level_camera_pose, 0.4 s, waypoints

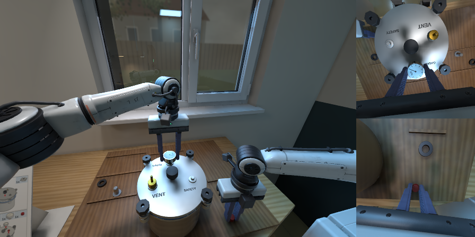R 190 488 244, 0 100 0, 100 0 8, 21. L -32 318 356, 0 100 0, -99 0 -15, 48. Base. Camera 514, 0 41 91, 100 0 0
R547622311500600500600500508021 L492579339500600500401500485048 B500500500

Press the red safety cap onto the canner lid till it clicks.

R547622311500600500600500508000 L492579339500600501405500532039
